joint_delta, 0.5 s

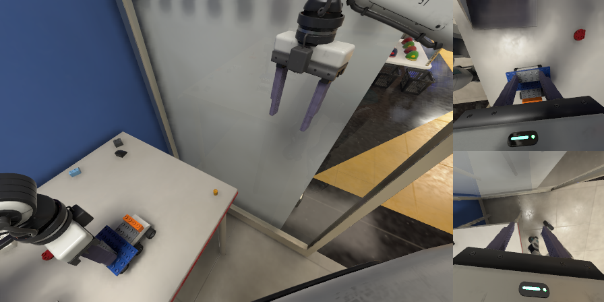R joints 105 51 -83 99 -77 106 -69, 450 -260 308, 0 0 -100, -87 -50 0, 76. L joints 101 60 -121 129 -99 70 23, 338 248 81, 0 0 -100, 71 70 0, 57. Torso joints 398. Base. Head -15 47. Camera 147 -21 566, 66 -18 -73, -26 -97 0

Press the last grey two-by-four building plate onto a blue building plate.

R500499500499500500500500 L492499498499491496507490 B500500500 E501500
